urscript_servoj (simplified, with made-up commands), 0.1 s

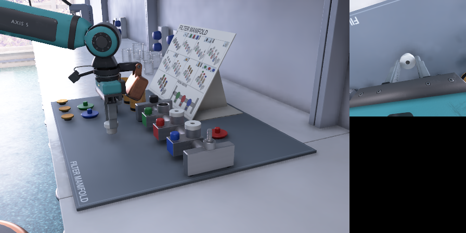R joints 17 -6 111 0 75 -18, 562 -154 59, 0 0 -100, -2 100 0, 39. Base. Camera 410 -1029 391, 34 87 -35, 93 -37 -2
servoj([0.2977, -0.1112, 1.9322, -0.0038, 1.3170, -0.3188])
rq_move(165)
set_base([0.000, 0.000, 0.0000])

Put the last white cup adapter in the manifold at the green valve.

servoj([0.2943, -0.1049, 1.8895, -0.0038, 1.3535, -0.3155])
rq_move(186)
set_base([0.000, 0.000, 0.0001])
